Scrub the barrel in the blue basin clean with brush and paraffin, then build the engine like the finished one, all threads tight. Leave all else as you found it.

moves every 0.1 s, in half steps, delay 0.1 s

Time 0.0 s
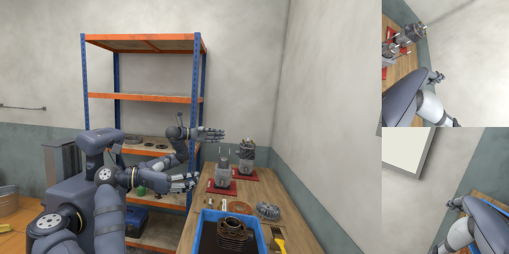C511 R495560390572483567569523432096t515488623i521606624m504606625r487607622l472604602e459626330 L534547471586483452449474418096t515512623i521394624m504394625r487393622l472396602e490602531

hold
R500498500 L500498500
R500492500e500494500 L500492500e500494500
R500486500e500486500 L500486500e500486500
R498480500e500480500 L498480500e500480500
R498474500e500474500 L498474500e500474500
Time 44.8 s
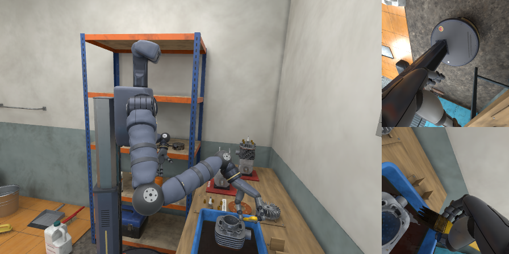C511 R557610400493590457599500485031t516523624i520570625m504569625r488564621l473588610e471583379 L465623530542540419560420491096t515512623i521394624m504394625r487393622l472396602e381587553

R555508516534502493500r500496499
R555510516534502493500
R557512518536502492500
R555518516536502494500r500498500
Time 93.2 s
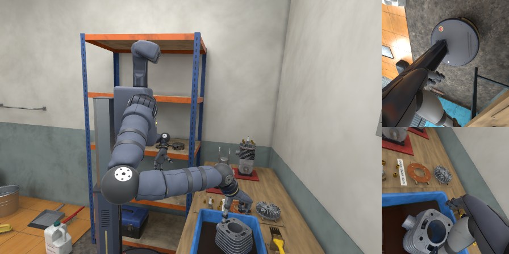C511 R547616411499600499582501557096t515488623i524606624m507606626r490540566l478539559e458561359 L465623529542540419560420491096t515512623i521394624m504394625r487393622l472396602e381587553

R500502500
hold
hold
hold
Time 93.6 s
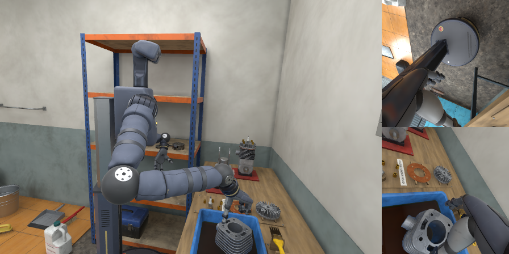C511 R547616411499600499582501557096t515488623i524606624m507606626r490540566l478539559e458561359 L465623530542540419560420491096t515512623i521394624m504394625r487393622l472396602e381587553

Ri500501500
Rt500495498i499506497m500503498r500500502
Rt500487494i498515492m499510494r499504520l501498509
Rt499481489i498521486m498515490r496531545l498510534
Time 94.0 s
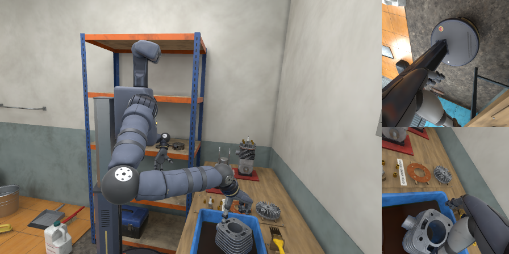C511 R547616411499600499582501557096t515485622i523607624m506608624r490540568l479539560e458561359 L465624530542540419560420491096t515512623i521394624m504394625r487393622l472396602e381587553

Rt498482487i498520484m498516488r495573540l494549544
Rm498512491r498583515l489583515
Rt501494493m499509492r501556493l493569492
Rm500505496r502522491l497537479
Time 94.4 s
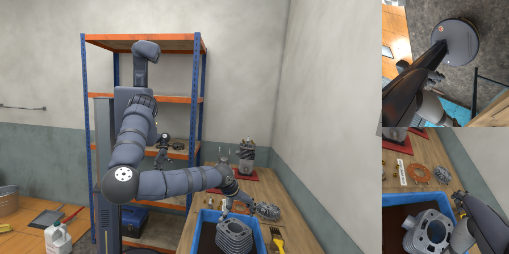C511 R547616411499600499582501557096t513465608i521629608m504626611r486618612l470604601e458561359 L465623529542540419560420491096t515512623i521394624m504394625r487393622l472396602e381587553

Rr501507495l500511490
R500500498500498500500t500505504i500495504m500496504r500497503l502499501
R498498492502494500500t500505505r500496504
R498498490502492500500m500495504
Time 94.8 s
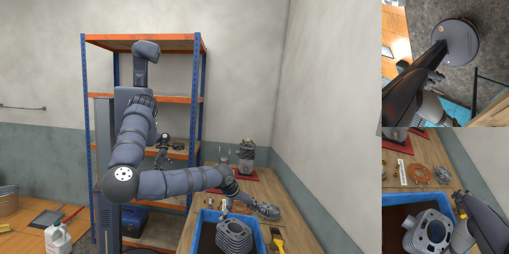C511 R547616410499600499581501558096t515466608i521627609m504628611r487627607l470621588e458561359 L465623530542540419560420491096t515512623i521394624m504394625r487393622l472396602e381587553

R498498494t500503503i500497503m500497502r500498502
Rt500502501i500500501m500499500
R500500500t500498499i500501500m500500501
Rt500502501i500499500
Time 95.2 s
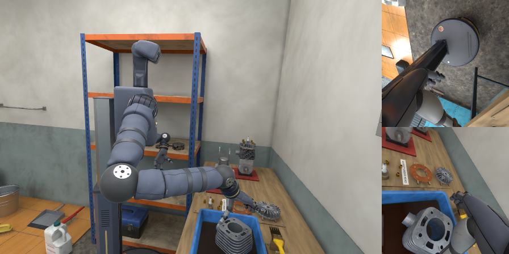C511 R546616409500600500580500560096t515469612i521624612m504624613r487624610l471619590e458559358 L465623529542540419560420491096t515512623i521394624m504394625r487393622l472396602e381587553

R500506500t500499500i500499501
R500522500500500498500t500503501i500498501m500498500
R500538500t500510505i500494503m500496501
R500542500t500501501i501500500m500499500
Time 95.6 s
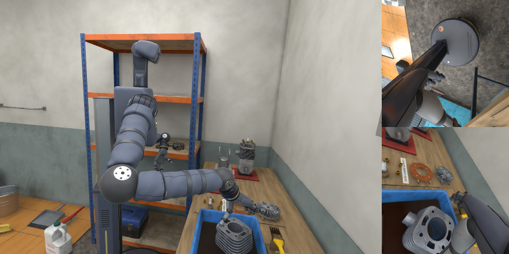C511 R546619409500600500580500560096t515470612i521623613m504623614r487624610l471619590e457561359 L465623530542540419560420491096t515512623i521394624m504394625r487393622l472396602e381587553

R500538500t500502502i500499501m500499501
R500532500t500506503i500496502m500498501
R500528502500498500500t500496498i500501500m500501500
R500526500t500495497m500502499
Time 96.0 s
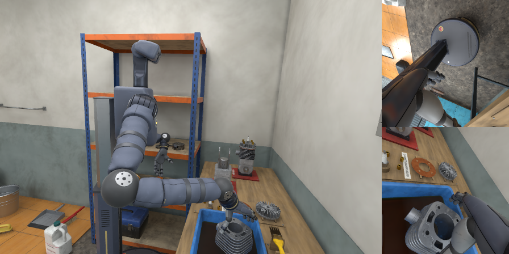C511 R546627409500600500580500560096t515477616i521619615m504621615r487624610l471619590e457565361 L465623530542540419560420491096t515512623i521394624m504394625r487393622l472396602e381587553

R500522500i500504498
hold
hold
Ri500499501m500499501r500498501l501499501
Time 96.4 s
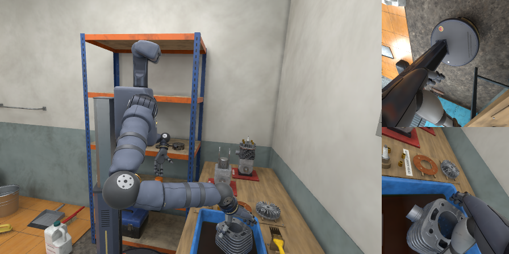C511 R546631409500600500579500561096t515471613i521623613m504623614r487624610l471619590e457567362 L465623529542540419560420491096t515512623i521394624m504394625r487393622l472396602e381587553

Rt500503503i500495504m500496504r500495504l501496504
Rm500496504
Rt500503502i500494504m500495504r500495504l500495504
Rt500502501i500494504m500494504r500495504l500495504
